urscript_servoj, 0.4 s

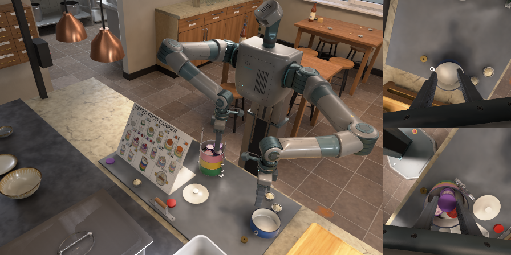R joints 105 7 -111 113 -83 67 -18, 459 53 182, 0 0 -100, 86 51 0, 44. L joints 87 57 -91 100 -93 87 -17, 601 381 180, 0 1 -100, -87 -50 0, 49. Torso joints 820. Base. Camera 1393 709 1102, -60 -54 -59, -69 72 4
servoj([1.8319, 0.1168, -1.9430, 1.9722, -1.4552, 1.1625, -0.3214]) # right
rq_move(167) # right
servoj([1.5212, 1.0021, -1.5867, 1.7522, -1.6149, 1.5205, -0.2968]) # left
rq_move(158) # left
set_torso([0.820])
set_base([0.000, 0.000, 0.0000])

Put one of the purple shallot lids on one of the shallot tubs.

servoj([1.7788, 0.0938, -1.9798, 1.9600, -1.5222, 1.1360, -0.2905]) # right
rq_move(174) # right
servoj([1.5213, 1.0020, -1.5867, 1.7527, -1.6150, 1.5207, -0.2959]) # left
set_base([0.000, 0.000, -0.0001])
